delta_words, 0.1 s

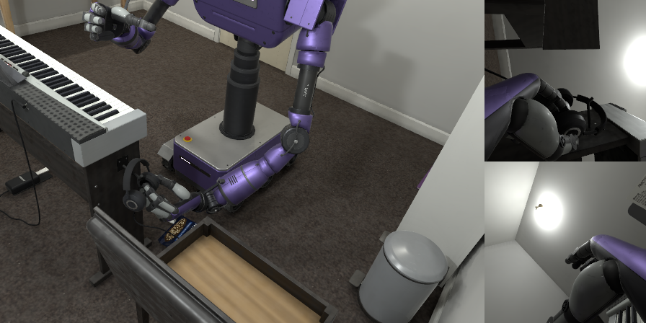R -342 530 1372, 71 -17 -69, -70 -35 -63, 168, tips 26 -18 216, 37 182 218, 7 183 219, -22 184 213, -49 181 180. L -230 1058 1116, -80 -59 11, 17 -5 98, 34, tips 26 -50 217, 41 -111 219, 11 -110 218, -17 -75 98, -39 -73 89. Camera 1525, 8 63 78, 99 -12 0

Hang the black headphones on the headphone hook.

R right 0 tipaway 0 L left 4 down 13 away 1 tipaway 0 close 14t500474492i499512497m499511496r500500500l501501501
